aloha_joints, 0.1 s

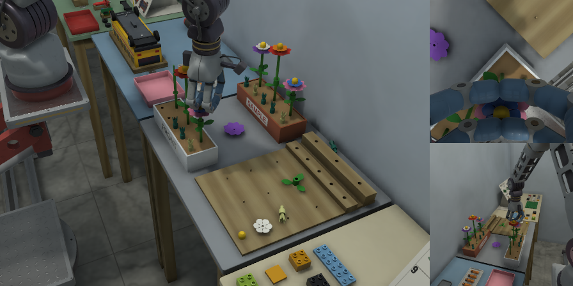R joints 47 25 114 1 42 87, 615 -357 163, 0 2 -100, -71 -70 -1, 0, tips 18 -8 130, 18 5 131, -18 6 128, -18 -7 128. Torso joints 408. Base. Camera 282 -1105 734, 33 69 -64, 90 -43 0
[0.826, 0.441, 1.992, 0.014, 0.725, 1.523, 0.00, 0.018, -0.008, 0.130, 0.018, 0.005, 0.131, -0.018, 0.006, 0.128, -0.018, -0.007, 0.128, 0.408, 0.000, 0.000, 0.000]

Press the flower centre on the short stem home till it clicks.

[0.827, 0.424, 1.994, 0.014, 0.733, 1.523, 0.00, 0.018, -0.006, 0.129, 0.018, 0.002, 0.129, -0.018, 0.003, 0.129, -0.018, -0.003, 0.129, 0.408, 0.000, 0.000, 0.000]
